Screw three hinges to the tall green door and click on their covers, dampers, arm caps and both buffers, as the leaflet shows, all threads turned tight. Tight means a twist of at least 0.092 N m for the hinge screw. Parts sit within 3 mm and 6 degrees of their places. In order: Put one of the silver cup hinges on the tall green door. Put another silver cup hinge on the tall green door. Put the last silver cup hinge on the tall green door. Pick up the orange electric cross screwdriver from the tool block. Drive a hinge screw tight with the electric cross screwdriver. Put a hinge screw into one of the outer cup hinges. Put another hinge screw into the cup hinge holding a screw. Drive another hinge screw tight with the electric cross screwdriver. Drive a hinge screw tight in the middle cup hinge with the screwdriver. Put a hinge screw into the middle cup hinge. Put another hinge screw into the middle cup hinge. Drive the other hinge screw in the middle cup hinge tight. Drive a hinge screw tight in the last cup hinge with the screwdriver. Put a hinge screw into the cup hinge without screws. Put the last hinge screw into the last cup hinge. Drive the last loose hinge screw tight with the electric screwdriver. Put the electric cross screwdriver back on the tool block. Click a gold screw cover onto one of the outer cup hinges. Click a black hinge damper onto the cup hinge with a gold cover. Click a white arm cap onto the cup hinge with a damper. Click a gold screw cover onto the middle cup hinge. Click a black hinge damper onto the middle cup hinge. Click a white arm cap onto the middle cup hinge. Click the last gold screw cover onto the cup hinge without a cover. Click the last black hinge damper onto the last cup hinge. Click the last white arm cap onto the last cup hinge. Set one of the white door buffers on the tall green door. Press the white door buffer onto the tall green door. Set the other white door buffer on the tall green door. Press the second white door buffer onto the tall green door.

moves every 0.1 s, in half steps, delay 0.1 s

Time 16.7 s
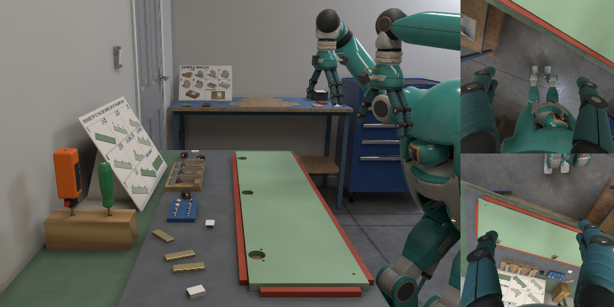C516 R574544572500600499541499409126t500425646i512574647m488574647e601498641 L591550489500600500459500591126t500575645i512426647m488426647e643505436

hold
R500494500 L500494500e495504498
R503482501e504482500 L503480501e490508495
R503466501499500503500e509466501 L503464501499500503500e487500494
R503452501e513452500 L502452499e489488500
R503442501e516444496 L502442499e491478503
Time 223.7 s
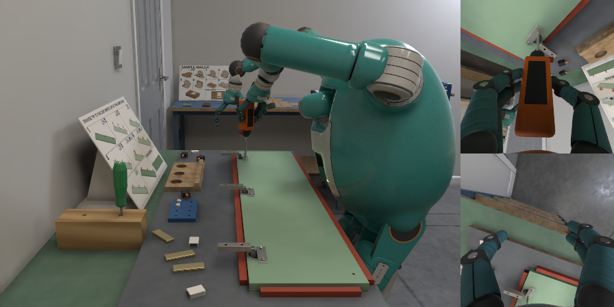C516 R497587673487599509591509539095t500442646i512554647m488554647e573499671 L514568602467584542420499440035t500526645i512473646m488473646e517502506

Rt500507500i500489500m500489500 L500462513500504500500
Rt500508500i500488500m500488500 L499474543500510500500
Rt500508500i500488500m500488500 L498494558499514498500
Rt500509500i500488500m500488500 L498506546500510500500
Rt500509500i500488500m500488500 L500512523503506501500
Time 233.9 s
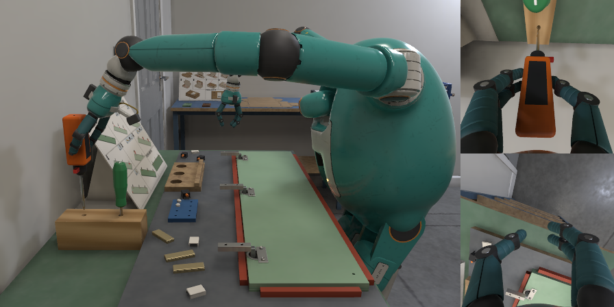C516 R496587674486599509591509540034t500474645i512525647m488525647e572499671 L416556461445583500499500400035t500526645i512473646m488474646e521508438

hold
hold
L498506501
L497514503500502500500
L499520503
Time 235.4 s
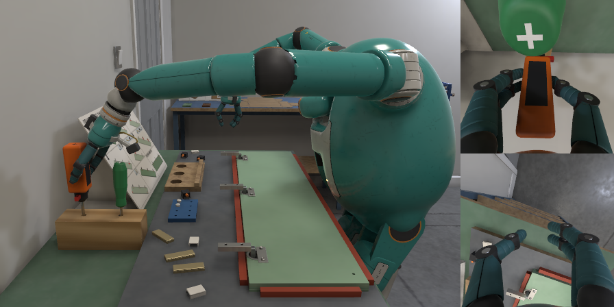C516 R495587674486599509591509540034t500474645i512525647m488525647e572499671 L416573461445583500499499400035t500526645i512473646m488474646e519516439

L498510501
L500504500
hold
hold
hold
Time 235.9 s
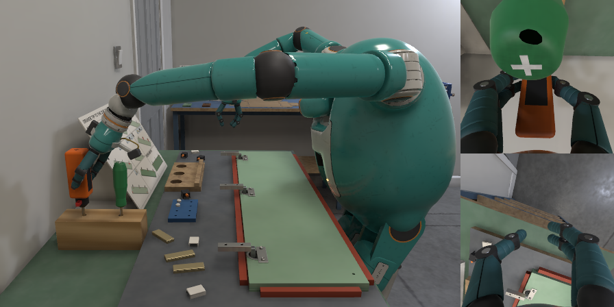C516 R496587674486599509591509540034t500474645i512525647m488525647e572499671 L416576461445583500499499400035t500526645i512473646m488474646e519517439

L498502501t500475490i500520494m500519494
Lt500491498i500507499m500507499
Lt500501500i500499500m500499500
Lt500502500i500498500m500498500
Lt500503500i500497500m500497500
Lt500504500i500496500m500496500
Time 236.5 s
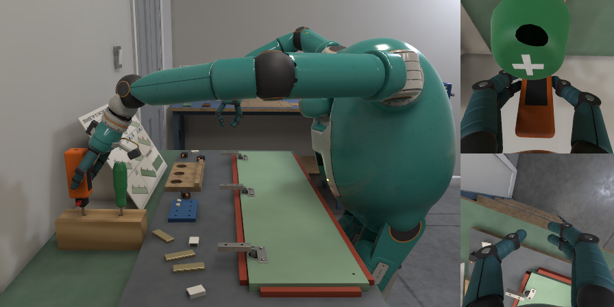C516 R496587674486599509591509540034t500474645i512525647m488525647e572499671 L416576461445583500499499400040t500529645i512471647m488471647e519517439

Lt500511500i500490500m500490500
L500498500t500509500i500492500m500492500
hold
hold
hold
hold
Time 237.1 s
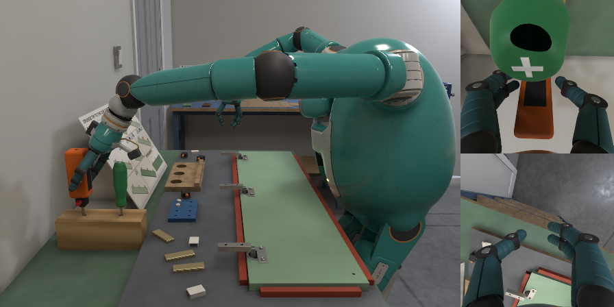C516 R496587674486599509591509540034t500474645i512525647m488525647e572499671 L416576461445583500499499400059t500539645i512462647m488463647e519517439

R488500485499504498500 L511484500
R473500467499510498500 L523468500
R457498446497518497500 L533448498
R445500431496522495500 L540436500501500497500
R437500421495524493500 L542424499e531446467
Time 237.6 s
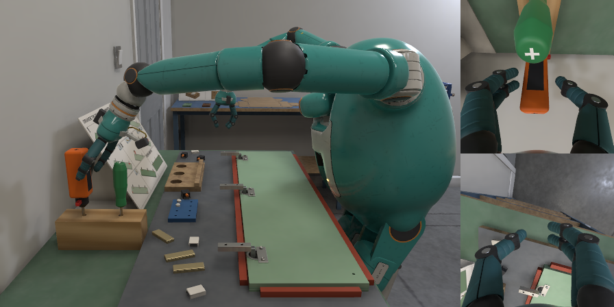C516 R489587665489599509595508530034t500474645i512525647m488525647e565499669 L422568461445583500499499400059t500539645i512462647m488463647e522512434

R435500417495526493500 L543428490
R435500417494526496500e417502454 L540450458
R433500416494526496500 L536476425
R433498416494526496500 L533494405
R435502417494526496500 L531500405
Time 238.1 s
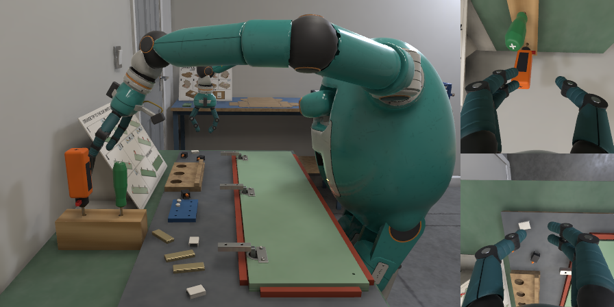C516 R470587642496600505600503506034t500474645i512525647m488525647e542501658 L432554450445584500499499400059t500539645i512462647m488462647e533502423

R438502423494526496500 L534496417499506498500
R442500430495522498500 L537494438499516492500t500499500i500501500m500501500
R456500444496518500500 L554512467497542480500
R471500462496512500500 L571538497494566466500
R485500482 L576554510489576464500
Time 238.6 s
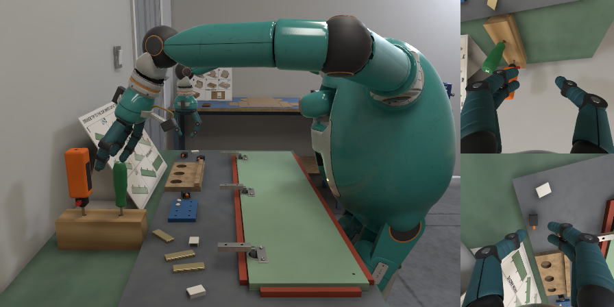C516 R456587624500600500599500485034t500474645i512525647m488525647e525506643 L444556433456589509477499403058t500538645i512462647m488463647e544503413

R494500496 L573560514486576467500
L571568512481572471500
L567576514478566474500
L560582512479558478500
L552586509480552482500e491516503
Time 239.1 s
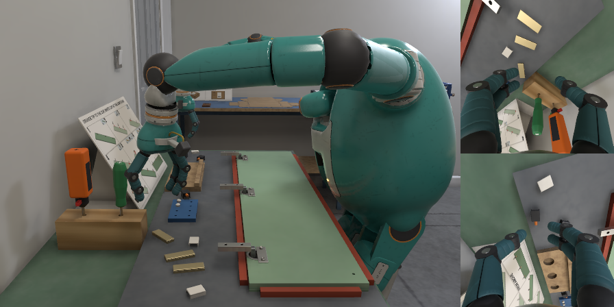C516 R454587622500600500599500484034t500474645i512525647m488525647e523506641 L465575436491599510421499438058t500538645i512463647m488463647e543508412

L539586507483540489500
L527582505487526494500
L516566503495514498500
L505546502
L500524500500500500500
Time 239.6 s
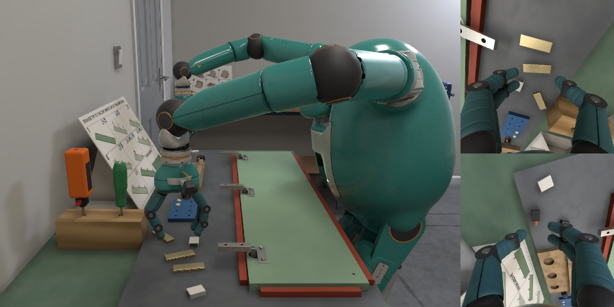C516 R454587622500600500599500484034t500474645i512525647m488525647e523506641 L473596437500600501407500462058t500538645i512463647m488463647e541514413

hold
R500500500
hold
L500504500
L500522500497502499500
L501540502
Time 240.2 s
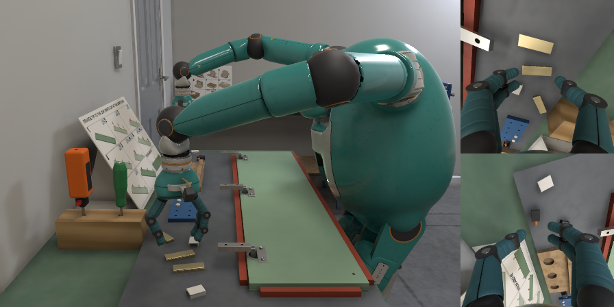C516 R454587622500600500599500484034t500474645i512525647m488525647e523506641 L473599437500600500407500462058t500538645i512463647m488463647e540516413

L500536500
L500524500
L502512499
hold
hold
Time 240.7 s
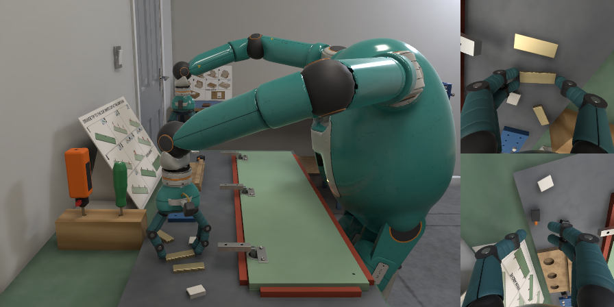C516 R454587622500600500599500484034t500474645i512525647m488525647e523506641 L473606437500600499407500463058t500538645i512463647m488463647e539520414

Lt500496500i500504500m500504500
Lt500495500i500505500m500505500
Lt500495500i500505500m500505500
Lt500495500i500505500m500505500
Lt500495500i500505500m500505500
Lt500495500i500505500m500505500
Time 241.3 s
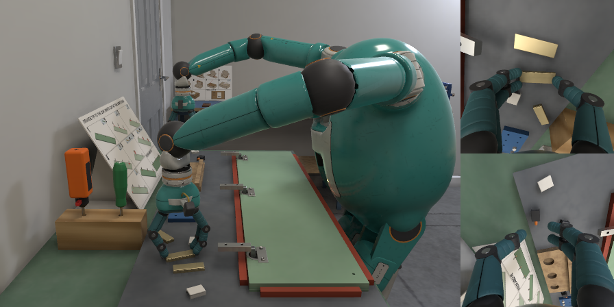C516 R454587622500600500599500484034t500474645i512525647m488525647e523506641 L473606437500600499407500463047t500532645i512468647m488468647e539519414

Lt500495500i500505500m500505500
Lt500495500i500505500m500505500
Lt500499500i500501500m500501500
Lt500491497i500507498m500507498
Lt500482494i500514496m500513496
Lt500477492i500518495m500518495
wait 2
L498482501
L502462499500504500500
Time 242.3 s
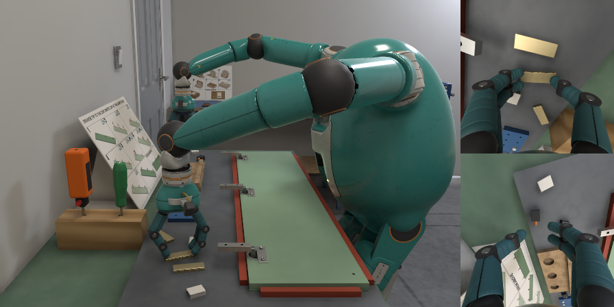C516 R454587622500600500599500484034t500474645i512525647m488525647e523506641 L473605437501600499407500463042t500529646i512471647m488471647e539519414

L516444498500522500500
L535438498500544500500
L552446496502566499500
L566466495502582499500
L573480495502588499500
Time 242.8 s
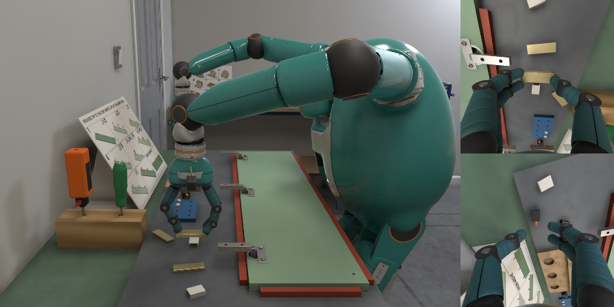C516 R454587622500600499599500484034t500474645i512525647m488525647e523506641 L482591436500600499400500502042t500529646i512471647m488471647e546512409

L571484495500590500500e557474475
L570490493500590500500e556474479
L570492493501590497500
L570498493501590497500
L571504495501588497500
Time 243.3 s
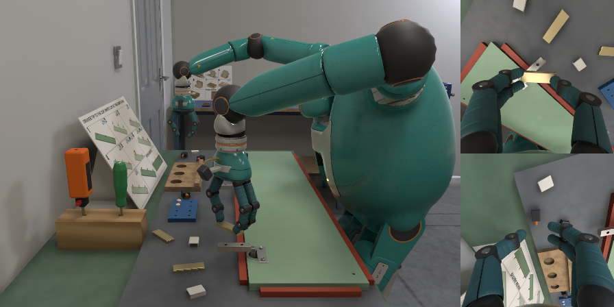C516 R454587622500600499599500484034t500474645i512525647m488525647e523506641 L502588435500600500435500576042t500529646i512471647m488471647e563505402

L568508494502584499500
L560514495500576500500
L541522496500554500500
L521528499501528497500
L508518499501512497500
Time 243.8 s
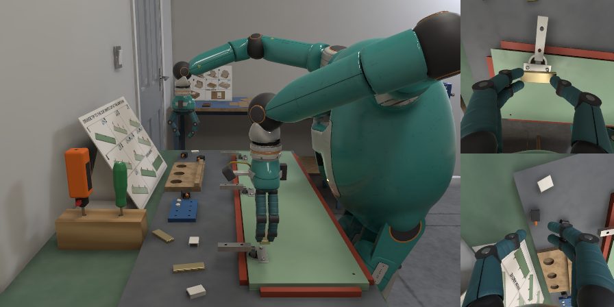C516 R454587622500600500599500484034t500474645i512525647m488525647e523506641 L517592433499600500495500600042t500529646i512471647m488471647e576502399

L502506499
L500500500
hold
L498504501
L493518498499498496500
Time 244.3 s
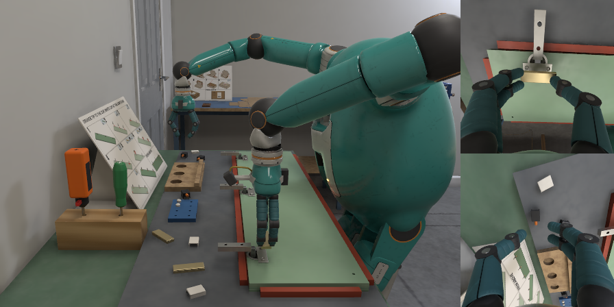C516 R454587622500600500599500484034t500474645i512525647m488525647e523506641 L517594433500600500498500600042t500529646i512471647m488471647e575503398

L490532495498498494500
L492530496
L497518499
L500512500
L500514500
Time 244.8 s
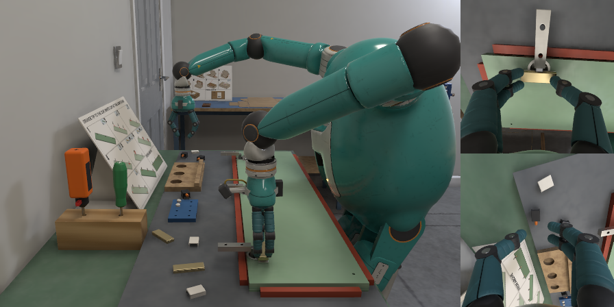C516 R454587622500600500599500484034t500474645i512525647m488525647e523506641 L516600432503600499497501600042t500530646i512471647m488471647e571506399

L500516500
L500520500
hold
hold
L499510498
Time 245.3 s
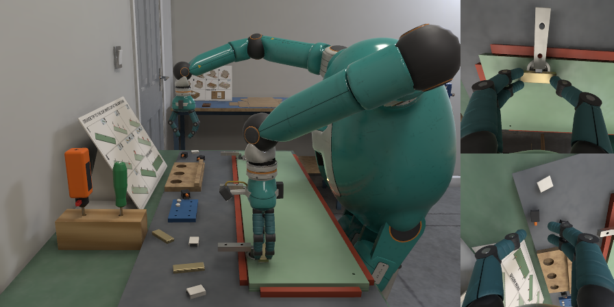C516 R455587623500600499599500484034t500474645i512525647m488525647e523506641 L516601433503600499497501600042t500529645i512470647m488470647e571507399

L499504498
L499500498
L499496498
hold
hold
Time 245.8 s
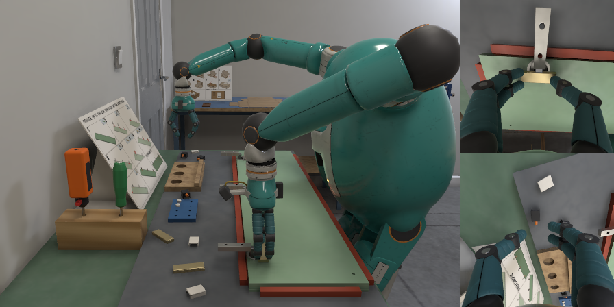C516 R454587622500600500599500484034t500474645i512525647m488525647e523506641 L516601433503600499497501600042t500530646i512471647m488471647e571507399

L498496501
hold
Li500518495
Lt500484495i500513497m500512497
Lt500496499i500503499m500503499
Lt500504500i500496500m500496500
Lt500506500i500495500m500495500
Lt500507500i500494500
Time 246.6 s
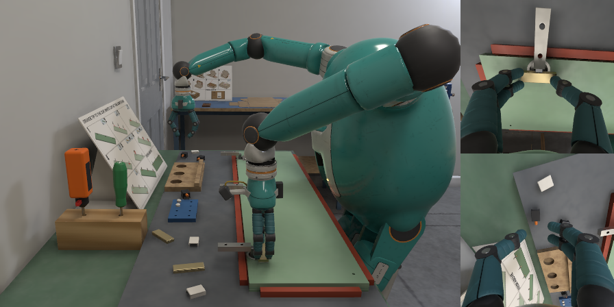C516 R454586622500600500599500484034t500474645i512525647m488525647e523506641 L516600433503600499497501600042t500530645i512470647m488471647e571507399

L502502499t500504500i500497500
Lt500501500
hold
hold
L502482499t500495500i500505500m500505500
L498464505499502498500
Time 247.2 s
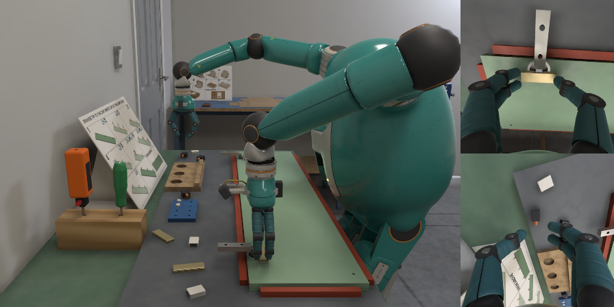C516 R454587622500600500599500484034t500474645i512525647m488525647e523506641 L516600433503600499497501600052t500535645i512466647m488466647e571507399

L482462532500514500500t500495500i500505500m500505500e479490508
L464472564500526500500t500495500i500506500m500506500
L453482581500532500500t500498500i500502500m500501500
L450490589500536500500t500491498i500507498m500507498
L450496589501536502500t500497500i500502500m500502500
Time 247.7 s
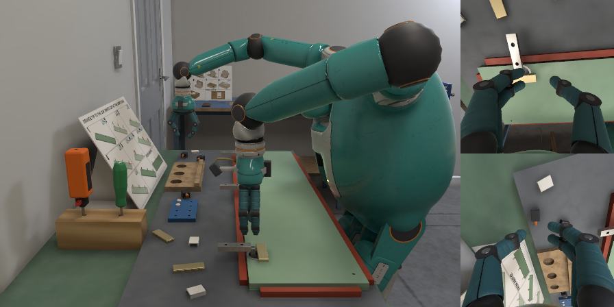C516 R454587622500600500599500484034t500474645i512525647m488525647e523506641 L509592444503600499514501599039t500529646i512473647m488473647e562506402

L448498590503536501500t500490497i500508498m500509498
L448498591503536501500t500502501i500500501m500500501
L450500591501536502500e420514555
L448500591501538502500i500497501e423512562
L448502590501538502500m500498500e427516567
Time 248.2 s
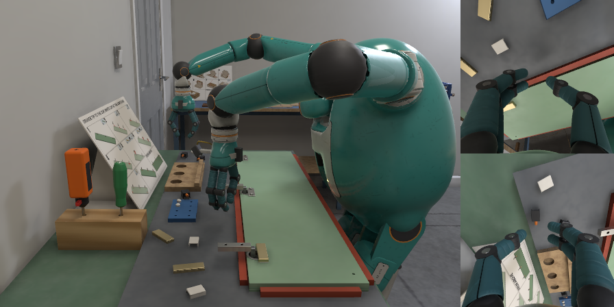C516 R454587622500600500599500484034t500474645i512525647m488525647e523506641 L496591470502600499547500588030t500524645i512477646m488477646e540512414

L448502591501536502500e432518570
L450504591502536499500e438518574
L450504589503536501500e444516578
L450506589501536502500
L450510589501536502500
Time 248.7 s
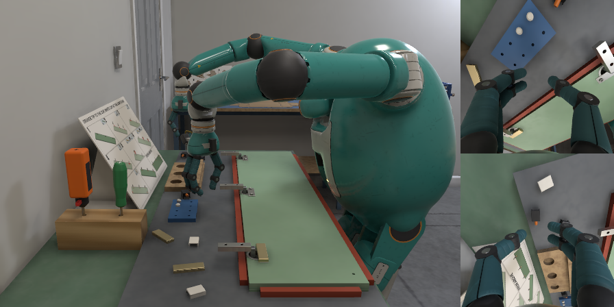C516 R454587622500600500599500484034t500474645i512525647m488525647e523506641 L482592495501600499575500566034t500526646i512475647m488475647e522517434

L450508589503536501500
L453512586503534501500
L458518577501532502500
L471522553501522502500
L482524528501512502500
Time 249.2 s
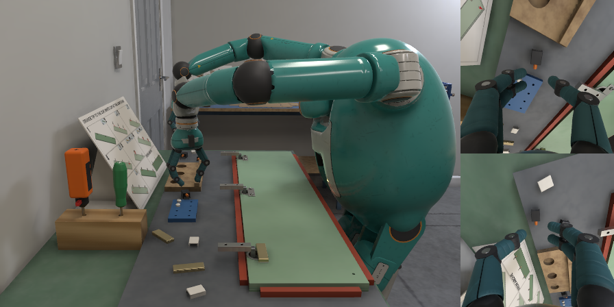C516 R454587622500600500599500484034t500474645i512525647m488525647e523506641 L469595519501600499592500538034t500526646i512475647m488475647e512523459

L493516509
L499506503
hold
hold
L501512497
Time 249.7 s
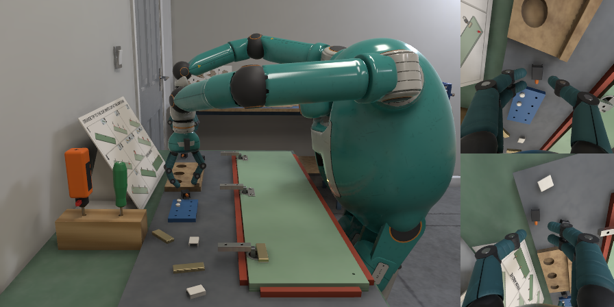C516 R454587622500600500599500484034t500474645i512525647m488525647e523506641 L467599522500600500594500533034t500526646i512475647m488475647e511525464

L501524497
L500530500
L500526500
L500524500
L500520500
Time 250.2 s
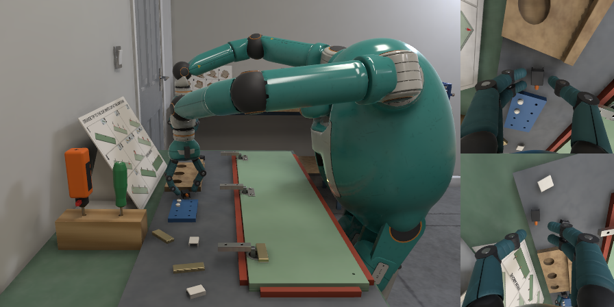C516 R454587622500600500599500484034t500474645i512525647m488525647e523506641 L467605522500600500594500533034t500526646i512475647m488475647e511528464

L502512499
L500504500
hold
L500500500t500496500i500504500m500504500
Lt500495500i500505500m500505500
Lt500495500i500505500m500505500
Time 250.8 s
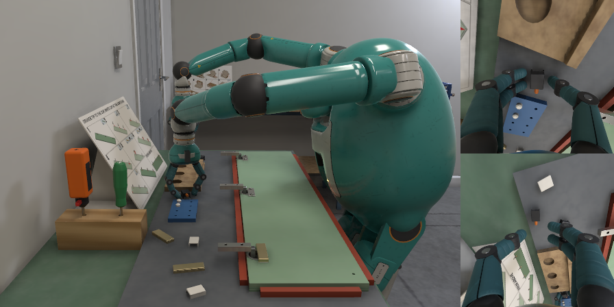C516 R454587622500600500599500484034t500474645i512525647m488525647e523506641 L467607522500600500594500533031t500525646i512476647m488477647e511530465

Lt500495500i500505500m500505500
Lt500495500i500505500m500505500
Lt500495500i500505500m500505500
Lt500495500i500505500m500505500
Lt500495498i500504499m500504499
Lt500484493i500512495m500512495
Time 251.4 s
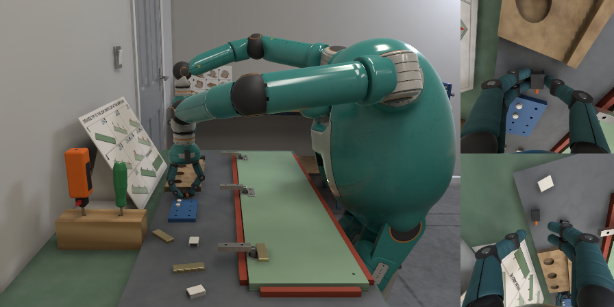C516 R454587622500600500599500484034t500474645i512525647m488525647e523506641 L467607522500600500594500533019t500518646i512482647m488483647e511530465

Lt500474486i500520491m500520491
Lt500472485i500522490m500522490
Lt500472485i500523490m500523490
hold
hold
L500480500
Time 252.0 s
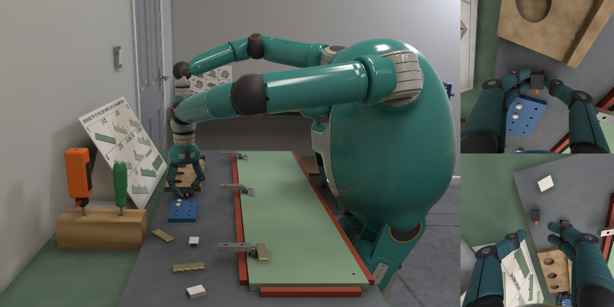C516 R454587622500600500599500484034t500474645i512525647m488525647e523506641 L467607522500600500594500533015t500516645i512484646m488484646e511530465

L501460497
L511448477500492500500
L525448452502480499500
L536456429500472500500
L544470416500466500500
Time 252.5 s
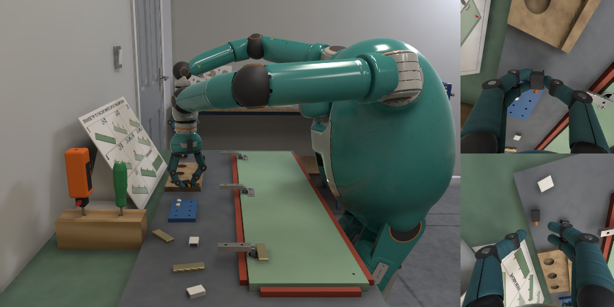C516 R454587623500600499599500484034t500474645i512525647m488525647e523506641 L470597517500600500592500540015t500516645i512484646m488484646e513523457

L548482410499464498500
L549486407499462498500
L548488410499462498500e550474416
L547490408499462498500e556474420
L549490407499462498500e563478423
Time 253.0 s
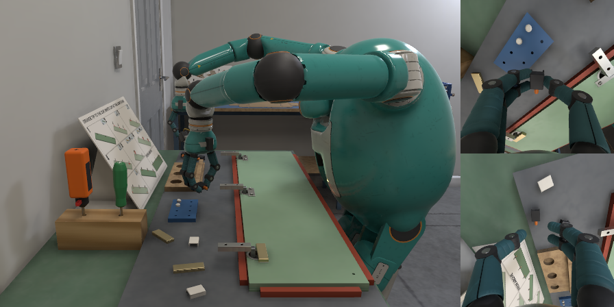C516 R454587622500600499599500484034t500474645i512525647m488525647e523506641 L482591492499600500573500569015t500516645i512484646m488484646e523516432

L549490407500462500500e569480428
L549492407500462500500e573480433
L549498407499464498500e576482440
L547496408499464498500e579480448
L547496408499462498500
